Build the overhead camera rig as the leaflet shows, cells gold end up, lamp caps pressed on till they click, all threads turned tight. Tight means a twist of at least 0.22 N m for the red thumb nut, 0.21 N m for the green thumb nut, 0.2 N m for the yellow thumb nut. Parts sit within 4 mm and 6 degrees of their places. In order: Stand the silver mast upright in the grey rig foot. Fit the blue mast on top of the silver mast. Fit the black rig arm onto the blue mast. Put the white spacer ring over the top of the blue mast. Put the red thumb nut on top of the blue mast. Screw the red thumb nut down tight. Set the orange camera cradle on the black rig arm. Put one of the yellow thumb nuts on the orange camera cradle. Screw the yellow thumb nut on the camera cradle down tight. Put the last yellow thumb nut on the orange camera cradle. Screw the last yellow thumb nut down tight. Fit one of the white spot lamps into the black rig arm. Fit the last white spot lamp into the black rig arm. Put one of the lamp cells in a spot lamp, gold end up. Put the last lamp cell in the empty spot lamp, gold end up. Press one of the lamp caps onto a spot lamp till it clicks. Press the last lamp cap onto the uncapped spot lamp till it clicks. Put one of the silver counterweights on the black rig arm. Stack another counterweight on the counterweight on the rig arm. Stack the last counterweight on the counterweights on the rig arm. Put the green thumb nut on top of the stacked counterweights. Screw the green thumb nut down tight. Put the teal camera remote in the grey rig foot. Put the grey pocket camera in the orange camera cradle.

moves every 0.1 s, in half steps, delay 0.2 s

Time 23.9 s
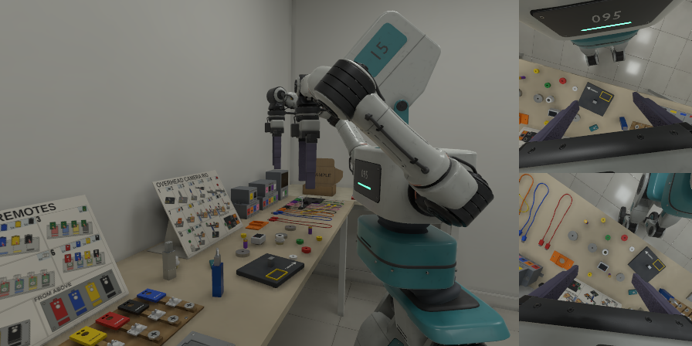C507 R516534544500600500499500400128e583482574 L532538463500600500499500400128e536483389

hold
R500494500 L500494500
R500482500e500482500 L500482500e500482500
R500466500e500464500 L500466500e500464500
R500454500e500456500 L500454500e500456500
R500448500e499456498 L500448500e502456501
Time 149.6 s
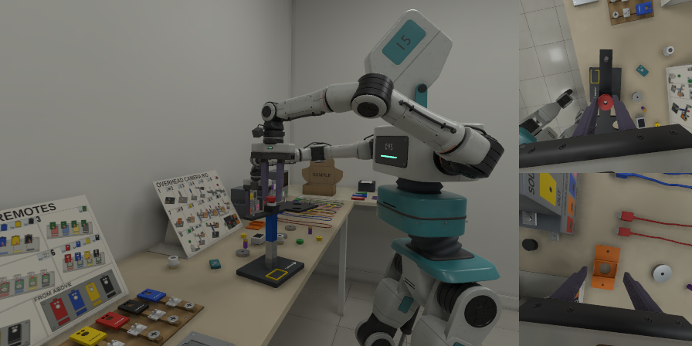C507 R498599606500600500591500459086e572524617 L508553483497600496416500554034e565480435

L502500499495604494500e497508497
L501500498495606494500
L500500500495606494500
L501500498495604494500
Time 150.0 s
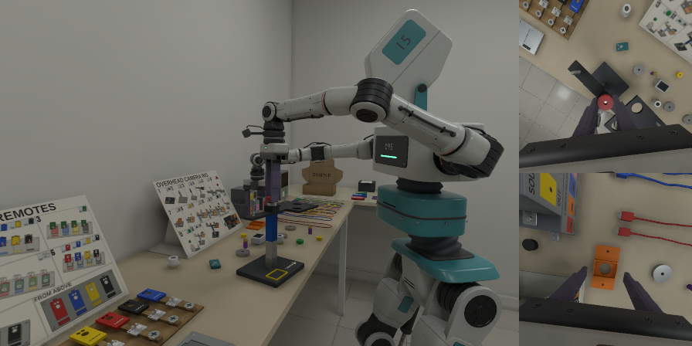C507 R498598606500600500591500459086e572524617 L508553483497600496480503598034e564483433

L501500498495604496500
L501500498495606496500
L501500498495606496500
L501500498495604496500
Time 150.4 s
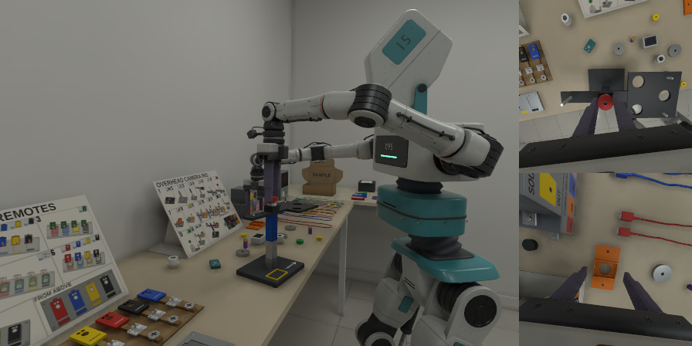C507 R498599607500600500591500459086e572524617 L508553483497600497557504582034e563486431

L499500498495604496500
L498500499497606497500e498504501
L498500499497606497500
L500500500497606497500
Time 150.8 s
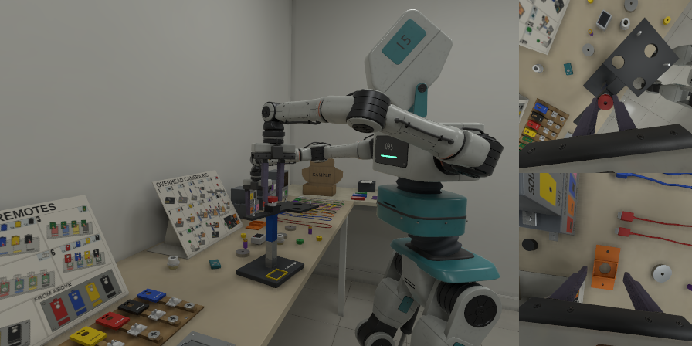C507 R498599606500600500591500459086e572524617 L509553483498600496599503516034e562489431

L500500500497604497500
L500500500497604497500
L500500500497606497500
L500500500497606495500
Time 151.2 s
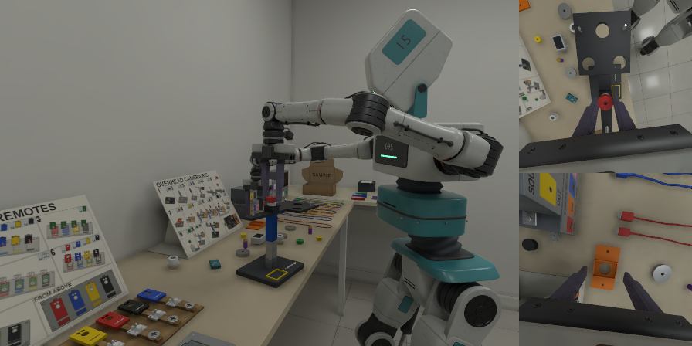C507 R498599606500600500591500459086e572524617 L508554483497600496580500441034e561491430

L500500500495604494500
L500500500495604494500
L501500498495606494511
L501500498495606496500e499502502
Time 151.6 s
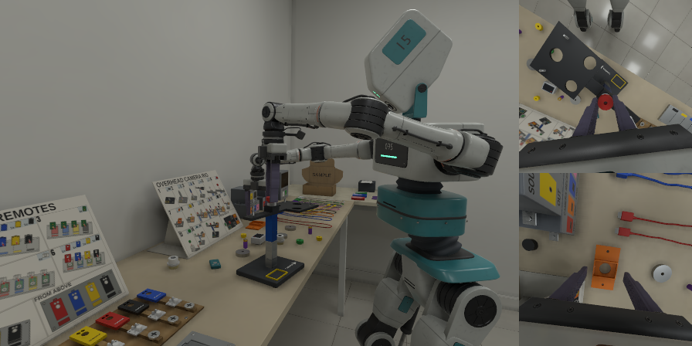C507 R498599606500600500591500459086e572524617 L508554483497600496513497401034e560494430

L501502498495598496500
L501502498497560497500
L502500501498522499500
hold
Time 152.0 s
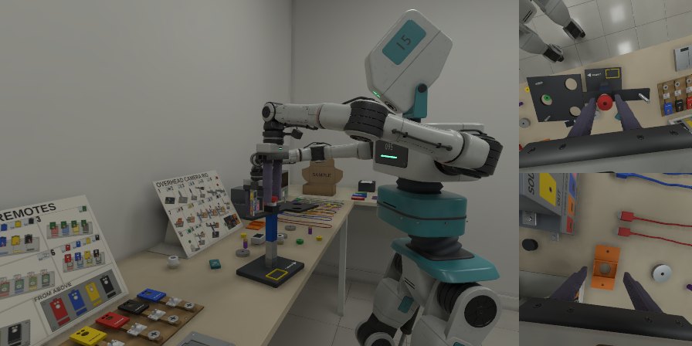C507 R498599606500600500591500459086e572524617 L508554483497600496443495418045e560495429

hold
hold
hold
L499500502502454501500
L499500502503410503500
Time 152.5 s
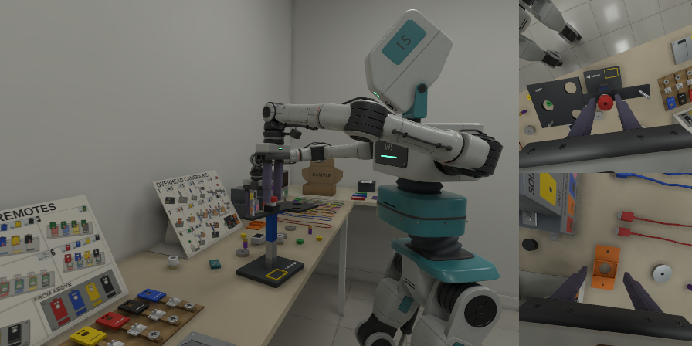C507 R498599606500600500591500459086e572524617 L509554483497600496440495421045e560495429

L500500500503396505500
L500500500503396505500
L500500500503396503500e503488503
L500500500503394503500
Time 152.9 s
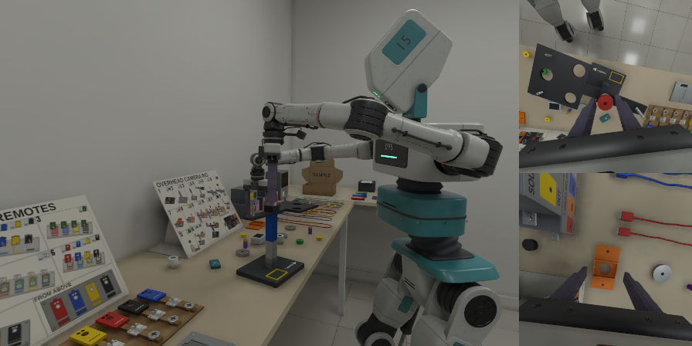C507 R498599606500600500591500459086e572524617 L508554483497600496499496400045e560494430

L500500500503394505500
L500500500503396505500
L500500500503396505500
L500500500503394505500
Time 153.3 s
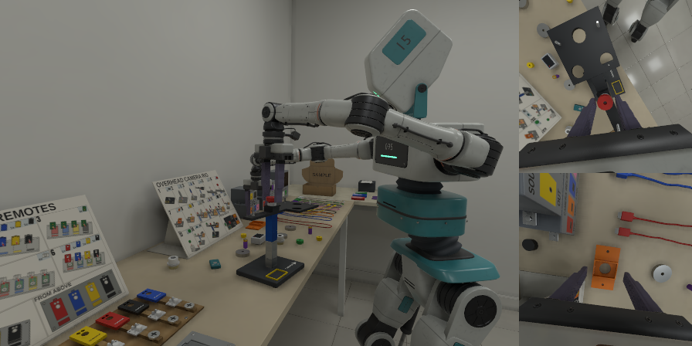C507 R498599606500600500591500459086e572524617 L508554483497600495571499430045e561492430

L500500500503394505500
L500500500503396505500e506486502
L500500500503396505500
L500500500505396506500
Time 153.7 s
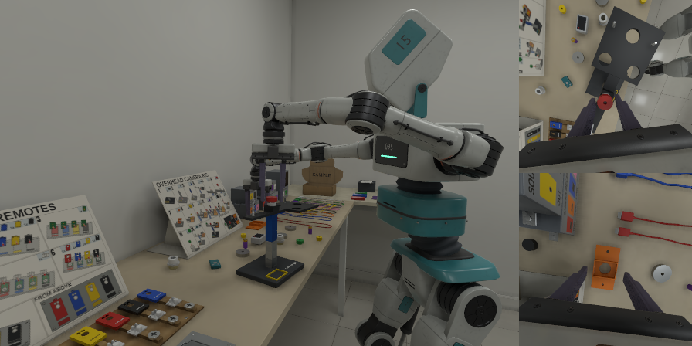C507 R498599606500600500591500459086e572524617 L508554483497600495600503502045e561490431

L500500500505394506500
L500500500503394503500
L500500500503396503500e506484508
L500500500503396505500
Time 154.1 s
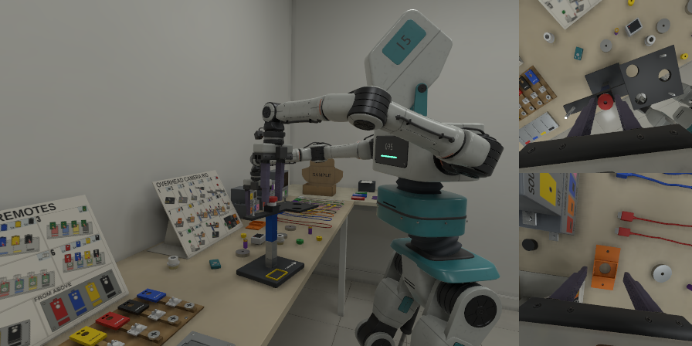C507 R498598606500600500591500459086e572524617 L508554483497600496568505574045e562488431

L500498500503396505500
L500498500503396505500
L500500500503394505500
L500500500503394503500
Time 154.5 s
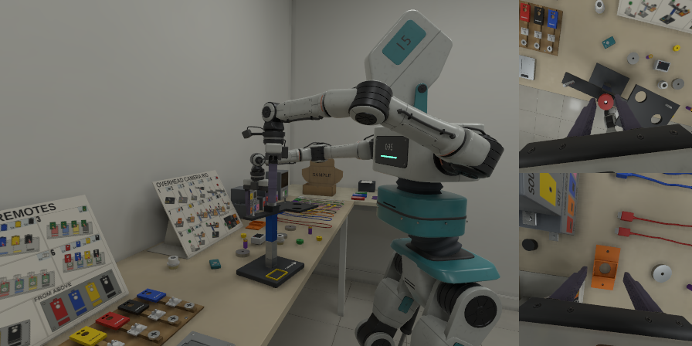C507 R498599606500600500591500459086e572524617 L508554483497600496495504600045e563485432

L500500500503396503500
L500500500503396505500
L500500500501396504500e509480513
L500500500501394504460
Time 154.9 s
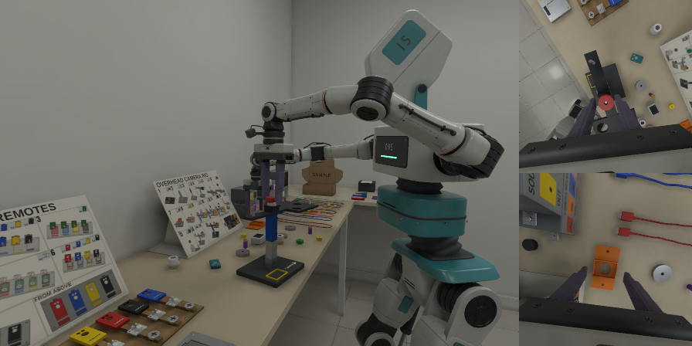C507 R498599606500600500591500459086e572524617 L508554483497600496424500565045e565482434

L499500502503394505460
L500500500503410503460
L500500500502484501500
L500500500499564498490
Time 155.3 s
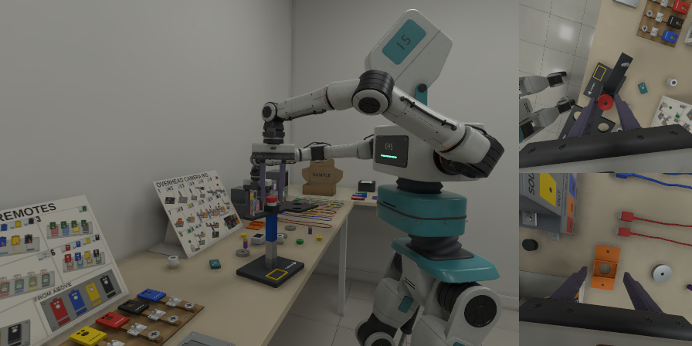C507 R498599607500600500591500459086e572524617 L508554483497600496400497492035e566478436

L500500500497600495490
L500500500497604495490
L502500499497604495500
L502500499497606495500
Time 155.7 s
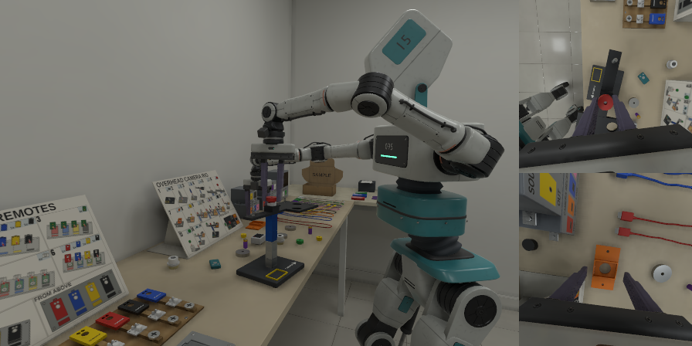C507 R498599606500600500591500459086e572524617 L508554483497600496407499536034e565480435

L501500498495606494500e496510499
L501500498495604494500
L501500498495604494500
L501502498495606496500
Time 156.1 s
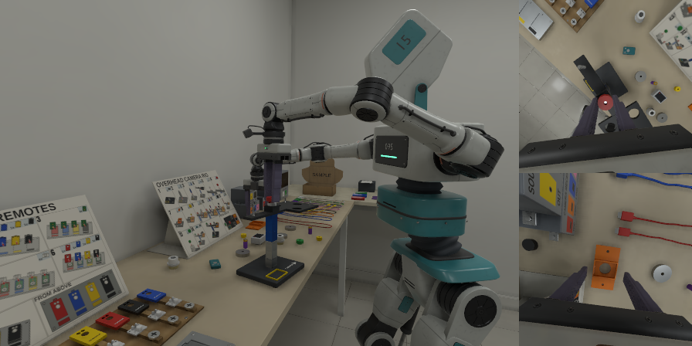C507 R498599606500600500591500459086e572524617 L508554483497600496461502592033e564483433

L501502498497606497500
L501502498495604496500
L498502499495604496500
L498502499495606496500
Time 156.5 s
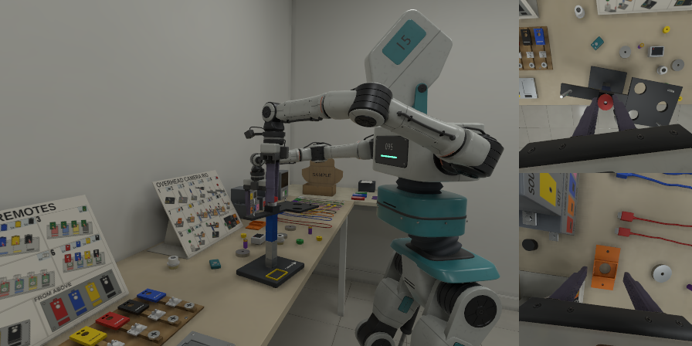C507 R498598606500600500591500459086e572524617 L509554483497600497539504592033e563486431

L498502499497606497500
L498500499497606497500
L498500499497604497500e498504499
L500500500497604495500
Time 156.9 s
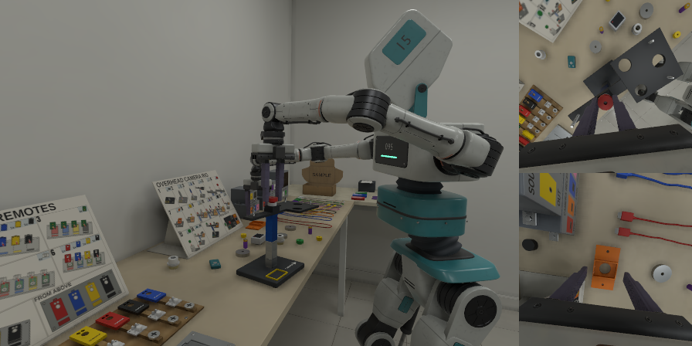C507 R498598606500600500591500459086e572524617 L509554483498600496593504535033e562489431

L500500500497606495500
L500500500497606495500
L500500500497604495500
L501502498495604494500
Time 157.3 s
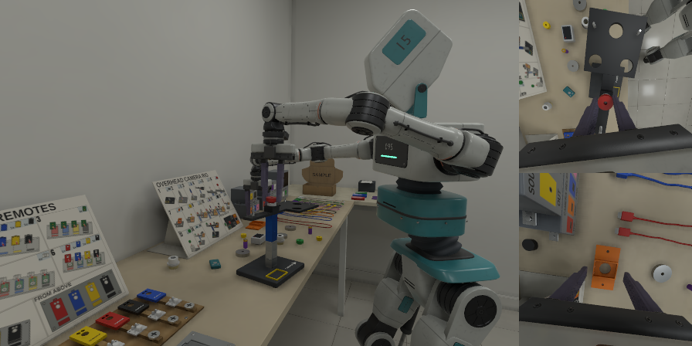C507 R498599606500600500591500459086e572524617 L508554483497600496590501457033e561491430

L501502498495606494500
L501500498495606494500
L501500498495604496500
L501500498495604496511e499500502
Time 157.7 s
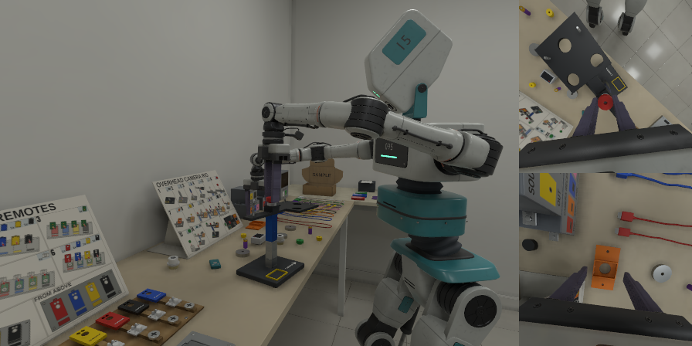C507 R498599606500600500591500459086e572524617 L508554483497600496532497405033e560493430

L500500500495606496500
L500500500497598497500
L500502500497562497500
L500500500498522499500
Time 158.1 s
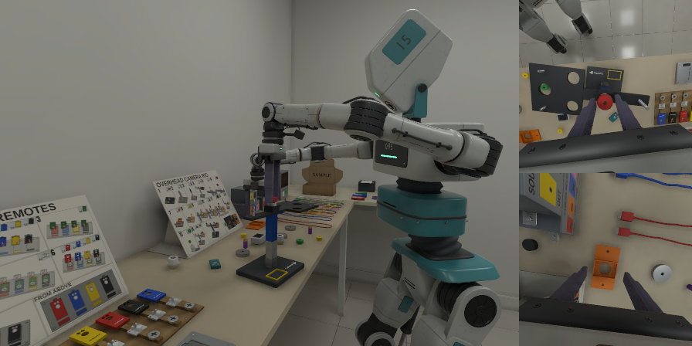C507 R498598606500600500591500459086e572524617 L508554483497600496455495411044e560495430

hold
hold
hold
hold
L500500500501456502500
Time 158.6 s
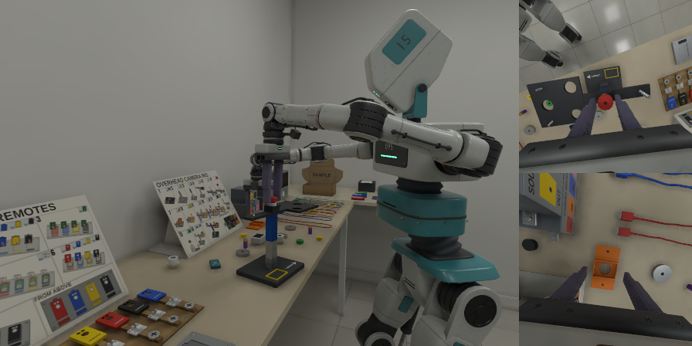C507 R498599606500600500591500459086e572524617 L508554483497600496440495420044e560495430

L500500500503410503500
L500500500503396503500
L500500500503396505500
L500500500503394505500e503486503
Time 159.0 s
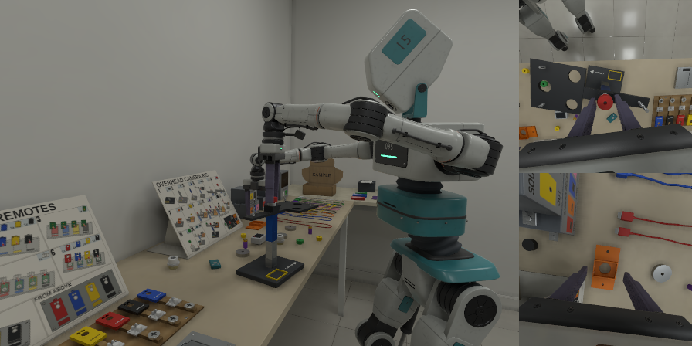C507 R498599606500600500591500459086e572524617 L508554483497600496479496402044e560495429

L500500500503394503500
L500500500503396503500
L500502500503396505500
L500500500503394505500
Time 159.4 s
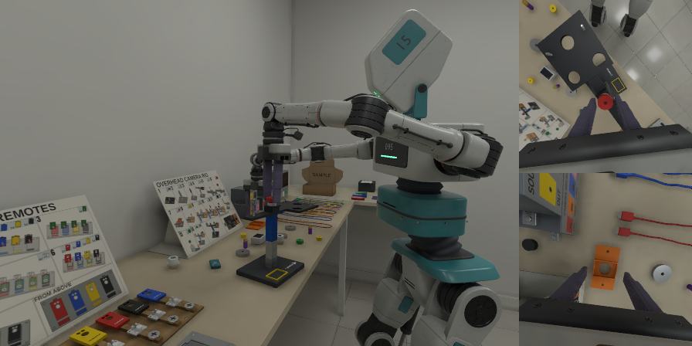C507 R498599606500600500591500459086e572524617 L508554483498600496556498417044e561493430

L500500500503394505500
L500500500503396505500
L500500500503396505500e505484504
L500500500503394505500
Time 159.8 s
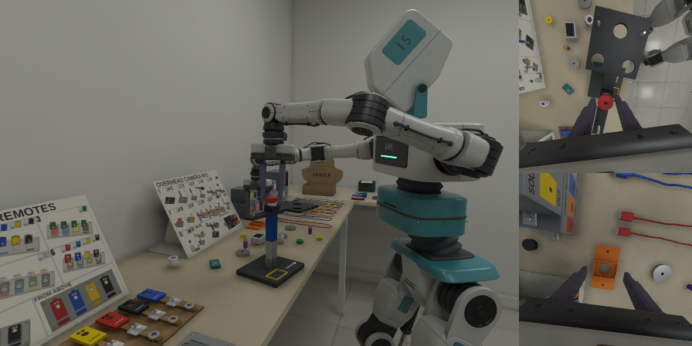C507 R498599606500600500591500459086e572524617 L508554483497600495598502482044e561491430

L500498500503394505500
L500500500503396505500
L500500500505396506500
L499500502505396506500
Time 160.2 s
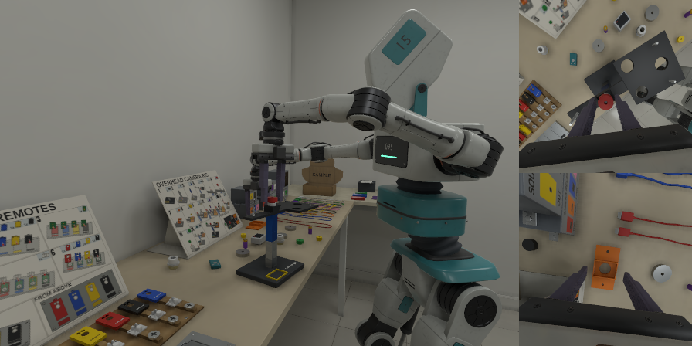C507 R498599606500600500591500459086e572524617 L508554483497600495581505558044e562488431

L500500500503396503500
L500500500503394503500e506484508
L500500500503394505500
L502500501503396505500
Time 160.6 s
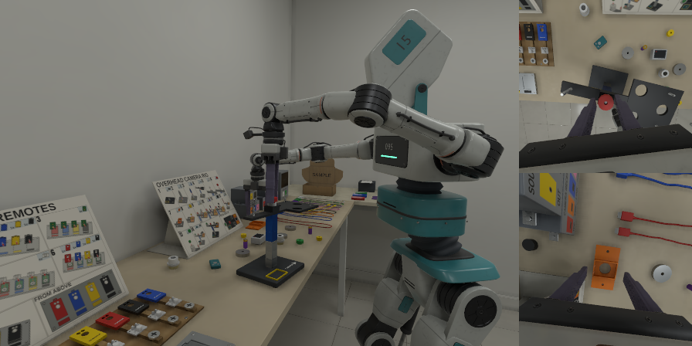C507 R498599606500600500591500459086e572524617 L508554483498600496515504599044e563486432

L502500501503396505500
L500500500503394505500
L500500500503394503500
L500500500503396503500
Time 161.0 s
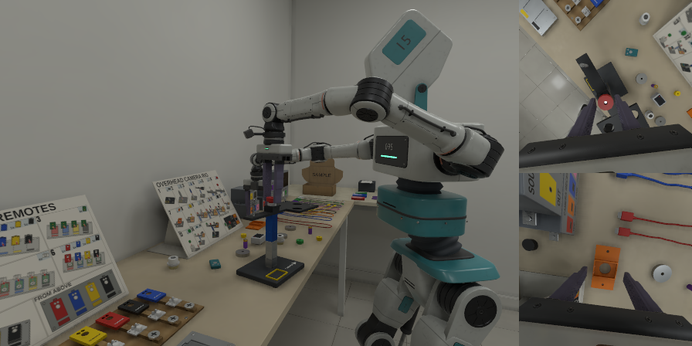C507 R498599606500600500591500459086e572524617 L508554483497600496439501579044e564483433

L498498499503396505485
L500500500503396505500e508480515
L500500500501402502500
L500498500501440502500
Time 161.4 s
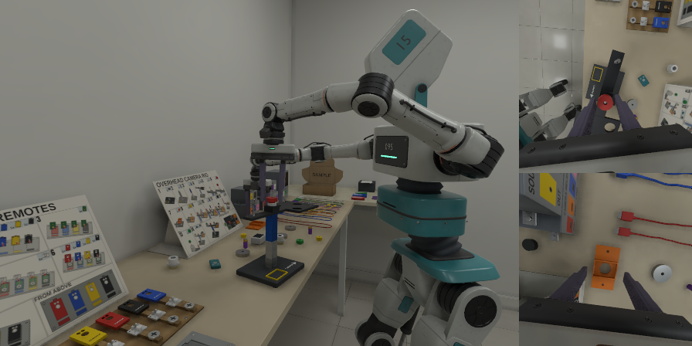C507 R498599606500600500591500459086e572524617 L508554483497600496401497511044e565480435

L500500500500480500500
hold
L500500500500500500500
L500500500500500500494
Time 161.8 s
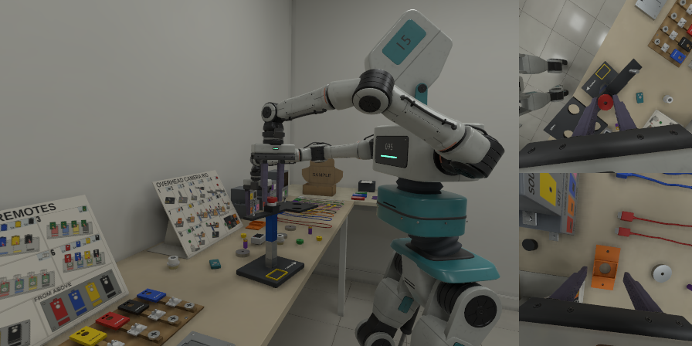C507 R498598606500600500591500459086e572524617 L508554483498600496403497474035e567477437

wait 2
L500500500500544500500
L500500500499590498500
L500500500497604495500
L500500500497604495500
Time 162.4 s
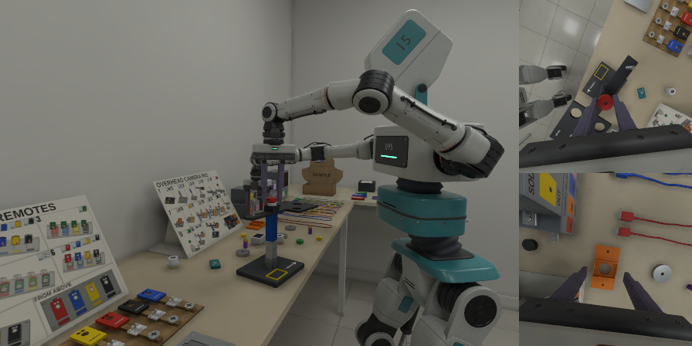C507 R498599606500600500591500459086e572524617 L508554483497600496400497497035e566478436

L500500500497606495500
L502500499497606495500
L502500499495604494500
L501500498495604494500
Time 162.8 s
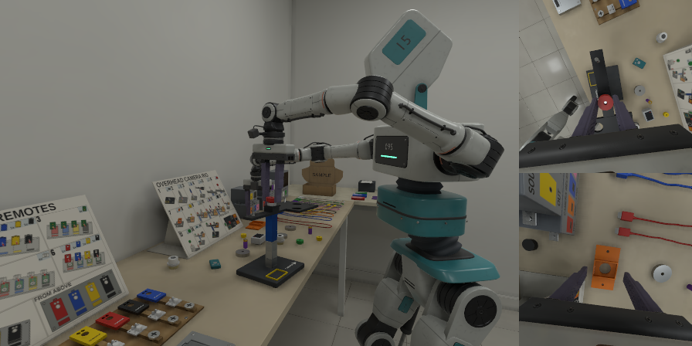C507 R498599606500600500591500459086e572524617 L508554483497600496429500570035e565482434

L501500498495606494500e496510499
L501500498495606494500
L501502498495604496500
L501502498495604496500
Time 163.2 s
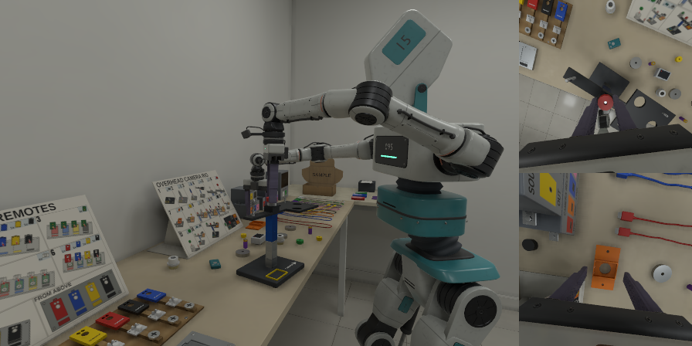C507 R498599606500600500591500459086e572524617 L508554483497600496511504599035e563485432

L501502498495606494500
L500502500495606494500
L500502500497604497500
L500500500497606497500
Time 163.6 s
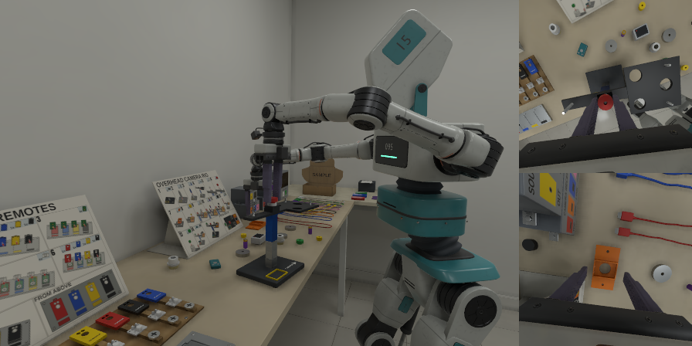C507 R498599606500600500591500459086e572524617 L508554483498600496572504569035e562488431

L498500499497606497500e498504499
L498500499497604495500
L500500500497604497500
L500500500497606497500
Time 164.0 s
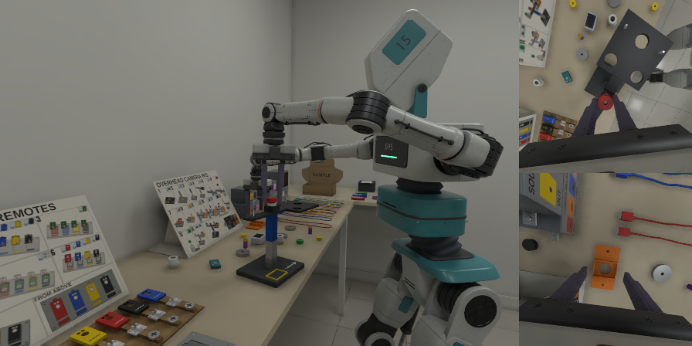C507 R498598606500600500591500459086e572524617 L508554483497600496600502496035e561490430

L500500500497606495500
L500500500495606494500
L501500498495606494500
L500502500497606495500
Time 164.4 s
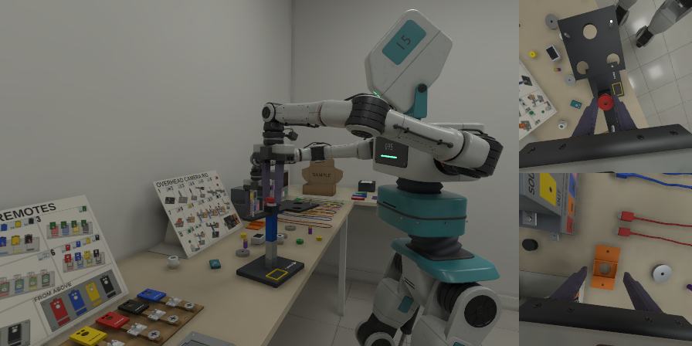C507 R498599606500600500591500459086e572524617 L508554483497600496567499426035e561492430

L502502501497606495500
L502502501495606494500
L500502500495608494500e501500502
L500500500497600497500
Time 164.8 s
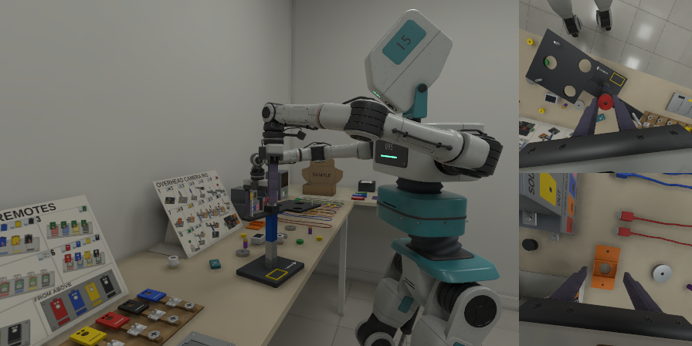C507 R498598606500600500591500459086e572524617 L508554483497600496494496400035e560495429

L500500500499564498500
hold
hold
hold
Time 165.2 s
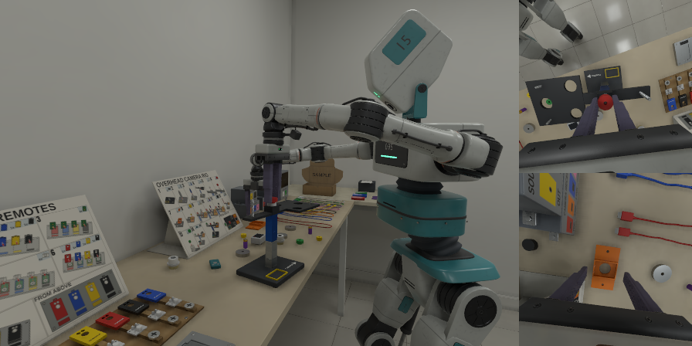C507 R498599606500600500591500459086e572524617 L508554483498600497440496420033e560495429

L500500500498500501512
hold
hold
hold
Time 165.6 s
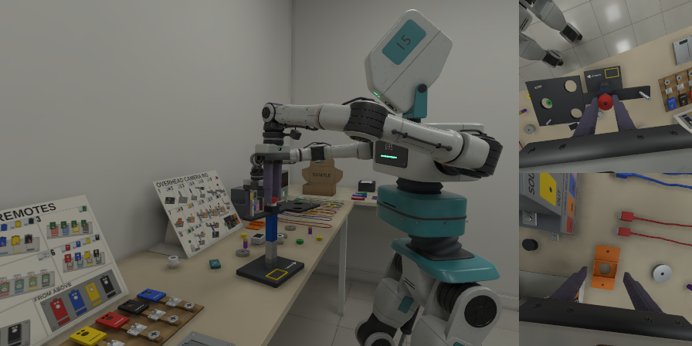C507 R498599606500600500591500459086e572524617 L509554483497600496440495420033e560495429

hold
hold
hold
hold
R499522498
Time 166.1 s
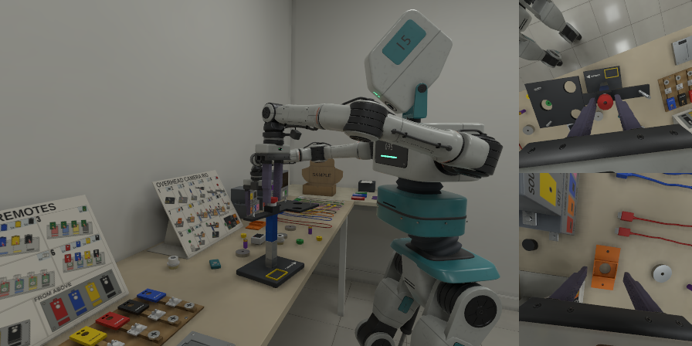C507 R498599606500600500591500459086e572524617 L508554483497600496440495420045e560495430

R499542498
R498550499
R498544499500500500460
R500530500500500500460
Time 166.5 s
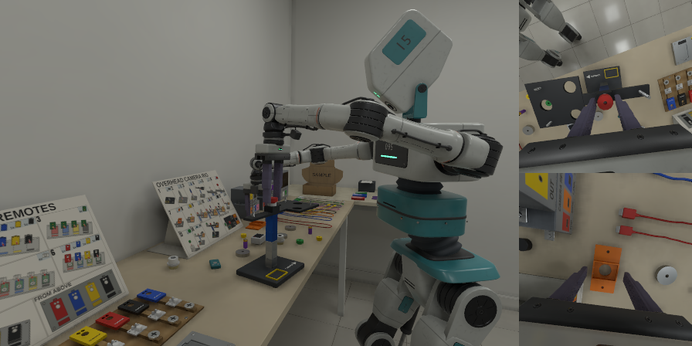C507 R497604606500600500591500459086e571526616 L508554483497600496440495420045e560495430

R500514500499500502460
hold
R500500500500500500460
R500500500500500500490
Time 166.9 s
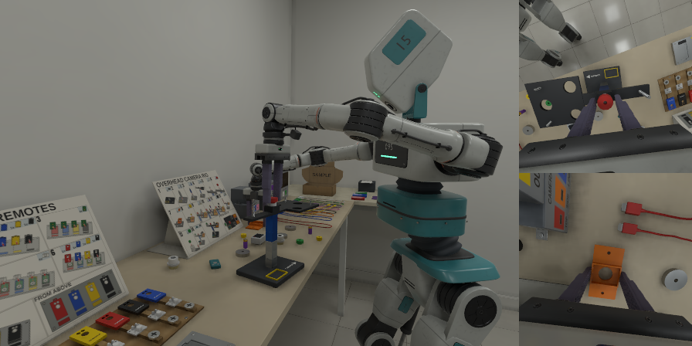C507 R497610606500600500591500459066e571529615 L508554483497600496440495420045e560495430

R500500500500500500490
R499500502500500500490
hold
hold
hold
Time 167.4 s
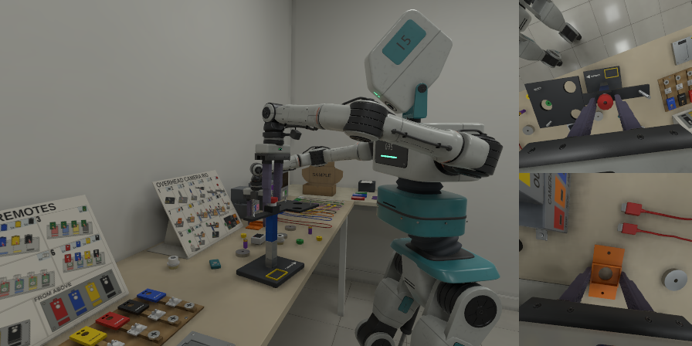C507 R497610606500600500591500459066e571529615 L508554483497600496440495420045e560495430

hold
R500478500 L500480500
R501454498 L502462499
R502428492500492500500 L518460489
R504410487500484500500 L535470475
R509404476500476500500 L555482456502500499500
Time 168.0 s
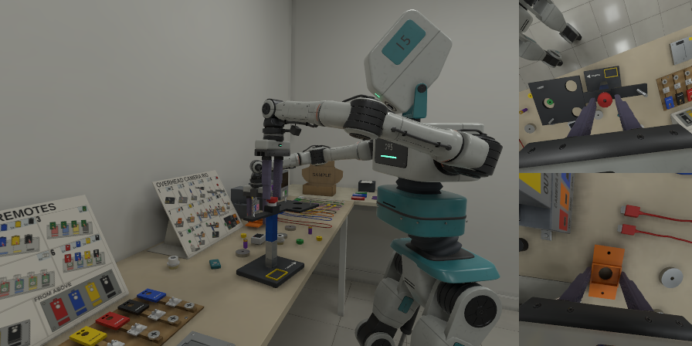C507 R497605606500600500591500459066e571527616 L509550483497600496440495420045e560493430

R515408465500468500500 L574494443
R518416453500466500500 L581504439501500496500
R521422446500466500500 L583512440501500496500
R526432437500466500500 L583516440503500497500
